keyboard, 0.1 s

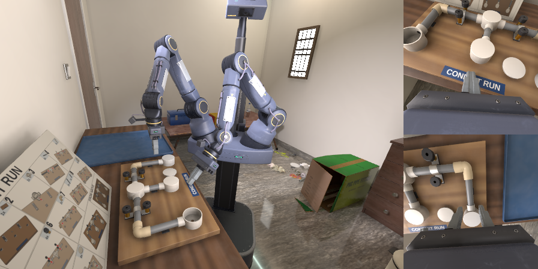R -199 375 753, 0 100 0, -35 0 94, 37. L -28 442 612, -57 72 -39, -57 -1 82, 0. Base. Camera 478, 1 36 93, 100 -4 0

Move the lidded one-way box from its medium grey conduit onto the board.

R> d14 r3 w5 z33
